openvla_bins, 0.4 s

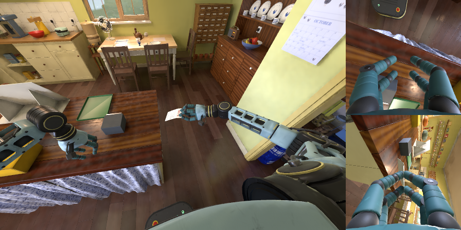R 52 -9 654, -92 7 39, -33 -68 -65, 0, tips 18 -4 130, 19 6 130, -19 6 130, -19 -4 130. L -371 159 506, 0 67 74, -87 36 -33, 26, tips 18 21 131, 19 -21 131, -19 -21 131, -19 21 131. Base. Head -19 48. Camera 1549, 0 -67 -75

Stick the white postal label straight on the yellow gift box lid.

127 128 128 128 128 128 0 128 128 128 128 128 128 128 128 128 128 128 128 127 128 128 128 128 128 60 128 128 128 128 128 128 128 128 128 128 128 128 131 160 126 128 128
